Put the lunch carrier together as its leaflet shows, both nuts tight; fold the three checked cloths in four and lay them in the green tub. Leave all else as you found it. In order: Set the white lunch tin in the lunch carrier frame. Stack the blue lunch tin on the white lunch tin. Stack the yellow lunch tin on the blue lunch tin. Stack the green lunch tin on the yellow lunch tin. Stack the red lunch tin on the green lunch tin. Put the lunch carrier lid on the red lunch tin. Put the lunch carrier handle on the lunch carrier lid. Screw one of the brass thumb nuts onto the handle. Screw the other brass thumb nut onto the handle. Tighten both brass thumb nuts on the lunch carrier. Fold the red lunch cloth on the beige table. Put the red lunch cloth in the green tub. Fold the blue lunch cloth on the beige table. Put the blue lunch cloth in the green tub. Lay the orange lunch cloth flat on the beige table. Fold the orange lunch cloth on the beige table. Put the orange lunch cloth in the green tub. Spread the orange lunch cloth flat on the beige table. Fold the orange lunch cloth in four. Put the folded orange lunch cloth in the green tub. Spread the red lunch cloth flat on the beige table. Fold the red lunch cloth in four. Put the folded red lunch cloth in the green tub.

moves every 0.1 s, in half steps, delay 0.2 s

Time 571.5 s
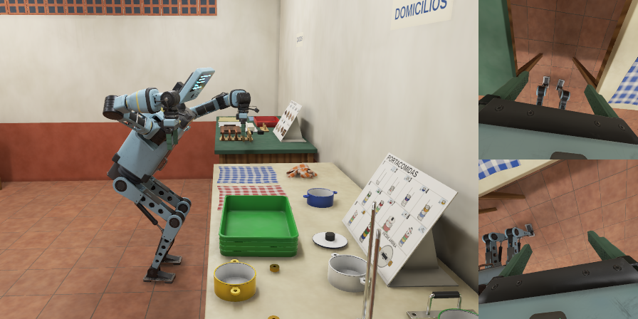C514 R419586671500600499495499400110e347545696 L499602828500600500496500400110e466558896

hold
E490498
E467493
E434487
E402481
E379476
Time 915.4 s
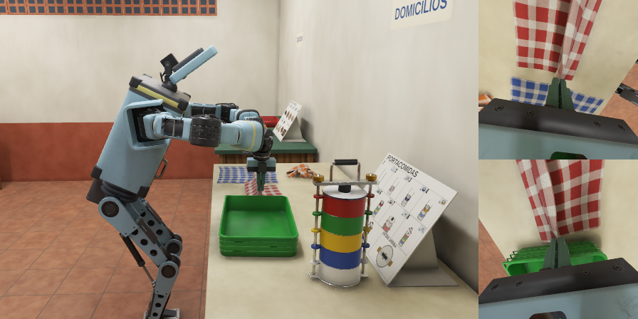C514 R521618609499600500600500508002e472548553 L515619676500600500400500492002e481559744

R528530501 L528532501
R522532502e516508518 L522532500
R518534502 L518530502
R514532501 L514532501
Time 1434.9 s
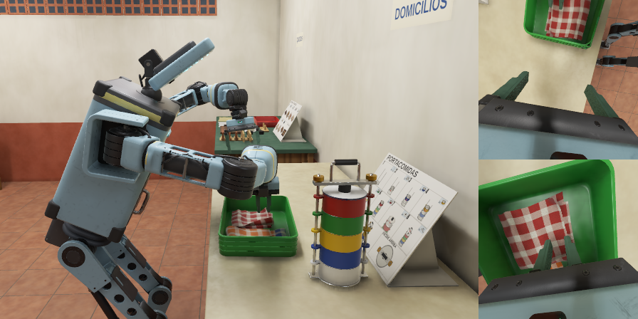C514 R521626571505598521600495499025e497567486 L501580628513597478401514501110e446529701

R500512480
R500504478e498494482
R500502478
R500500476
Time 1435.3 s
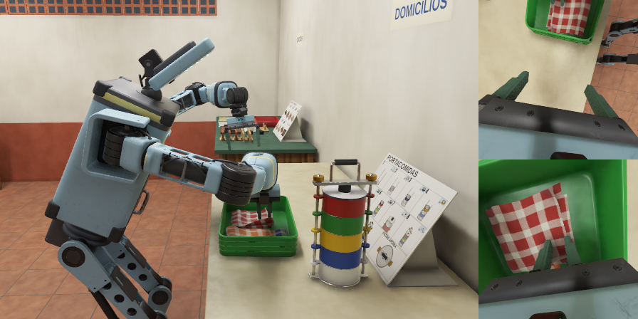C514 R522630568505598521600495499025e496568483 L502580630513597479401514501110e445530701

R498500474
R501500472
R500498474
R500496478
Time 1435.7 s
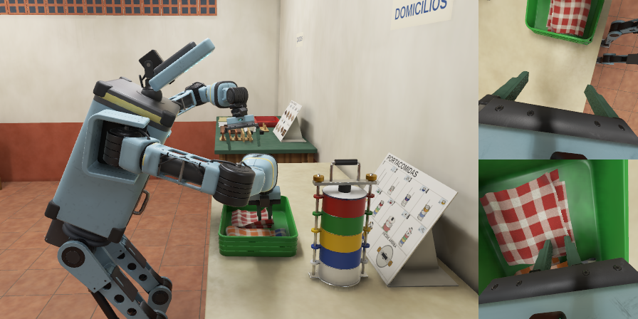C514 R522630563506598521600494499025e495568479 L501580630513597479401514501110e445530701

R500490482
R497480486
R493470489
R487456491500500498500
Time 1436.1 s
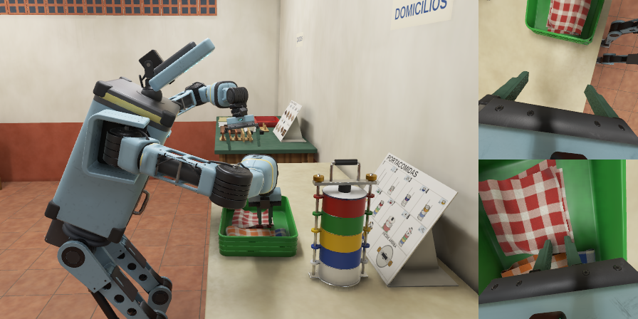C514 R522629557506598521600494499025e493566474 L502580630513597479401514501110e445530701

R481440488498500496500
R475428488498500496500e496460478
R473424487500500496500e494454475
R471420487501500494500
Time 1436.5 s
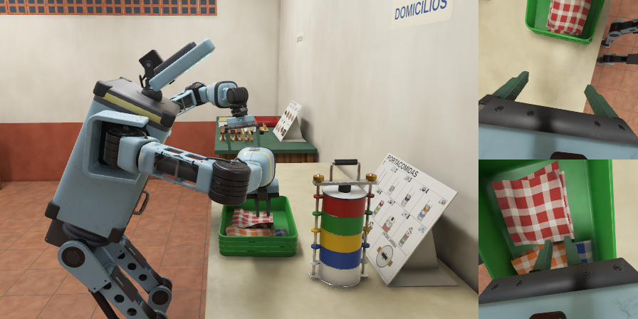C514 R519620556507598521600493499025e493563471 L502580630513597479401514501110e445530701

R469420485499500494500
R473428487498500496500
R477440490500500498500
R485458493500500498500
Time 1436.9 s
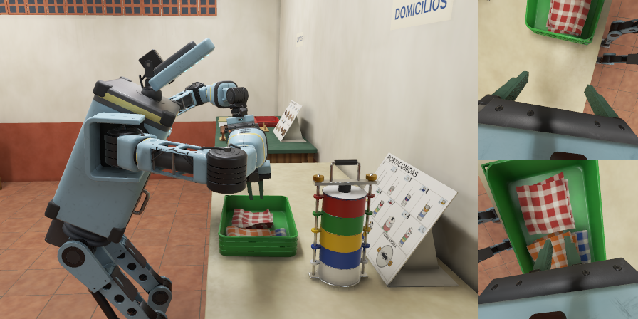C514 R512600552512597521599488499025e491551465 L501580630513597479401514501110e445530701

R490474495
R496488498
hold
hold
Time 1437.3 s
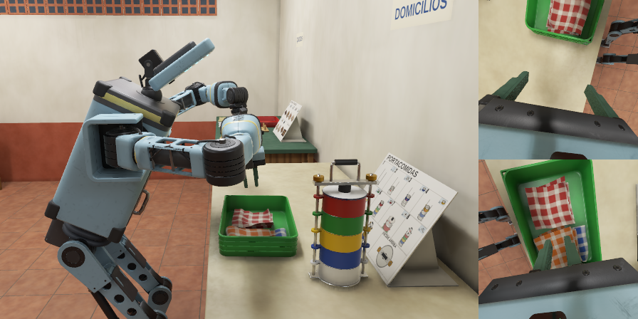C514 R508592551514597521599486499025e491548464 L501580630513597479401514501110e445530701

R500500500
hold
R498494500
R498488498500500500540
R496478496500500502540
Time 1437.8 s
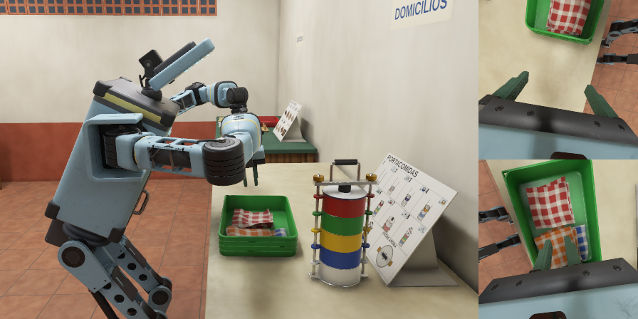C514 R508591551514597521599486499025e491548464 L502580630513597479401514501110e445530701

R493468493499500506540
R491456491499500506540
R491448487499500506540e494470495
R489446487499500508534e493468491
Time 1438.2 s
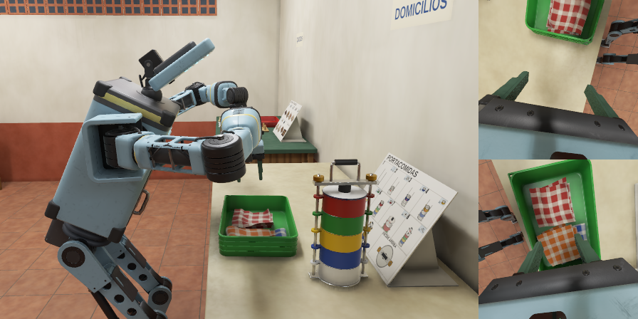C514 R507586550511597521599489499069e490546464 L502580630513597479401514501110e445530701

R489448489501500508500
R491454491501500506500
R493464491499500506500
R497474494
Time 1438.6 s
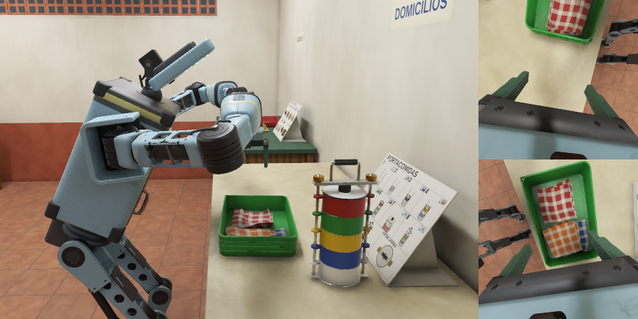C514 R505574547506598521600494499110e489540462 L501580630513597479401514501110e445530701

R498486498
R498494500
hold
hold
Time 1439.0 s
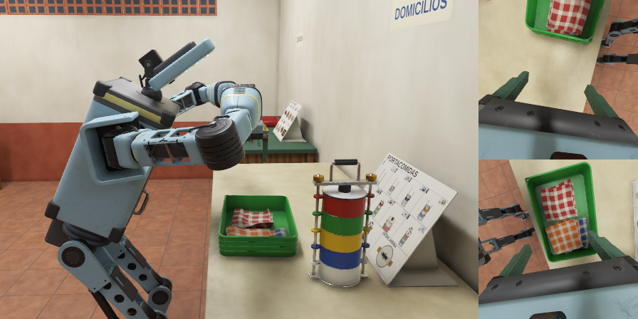C514 R504569546504598521600496499110e488538462 L501580630513597479401514501110e445530701

hold
hold
hold
hold
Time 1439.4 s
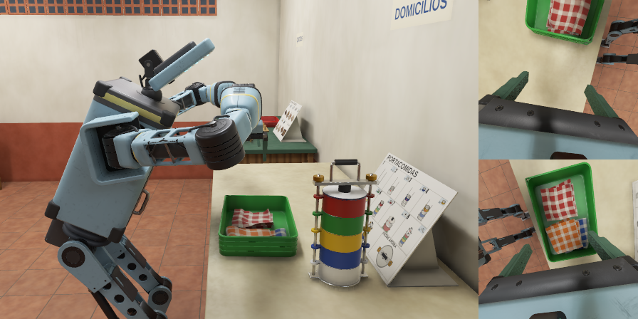C514 R504569546504598521600496499110e488538462 L501580630513597479401514501110e445530701

hold
hold
hold
hold
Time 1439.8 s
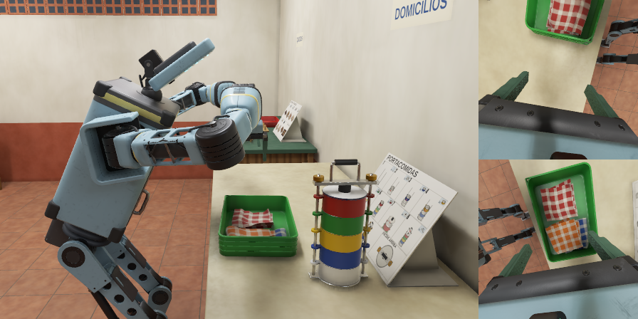C514 R504569546504598521600496499110e488538462 L501580630513597479401514501110e445530701

done
